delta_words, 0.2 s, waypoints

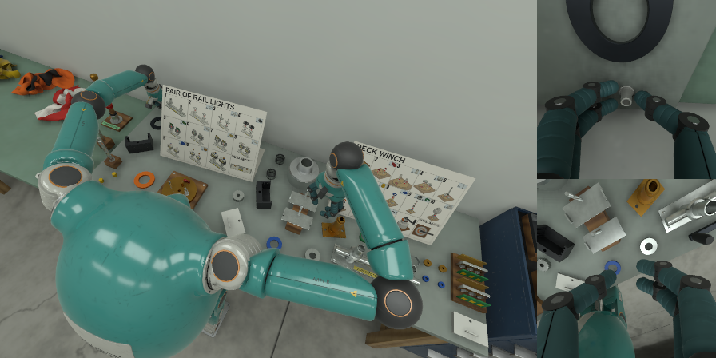R 217 693 379, 0 100 1, 68 1 -73, 22, tips 0 -20 145, 12 19 146, -12 19 146. L -418 930 1000, 9 97 21, -93 0 36, 18, tips 0 18 145, 12 -17 146, -12 -17 146. Base. Camera 954, 7 83 56, 100 -9 0

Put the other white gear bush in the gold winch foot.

R close 1t500500500i500500500m500500500 L right 0 tipaway 0 close 2t500498501i500501500m500502501 B500500500
